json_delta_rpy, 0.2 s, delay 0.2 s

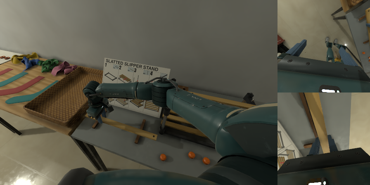R 533 -19 870, 0 1 -100, -71 71 1, 27. L 400 319 1144, 0 0 -100, 0 -100 0, 110. Base. Camera 105 -36 1407, 67 -32 -67, -43 -90 0

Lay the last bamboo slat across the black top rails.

{"right": {"position": {"x": -22.4, "y": -26.5, "z": 33.0}, "rotation": {"roll": 0.3, "pitch": 0.2, "yaw": -0.7}, "grip": 0.15}}
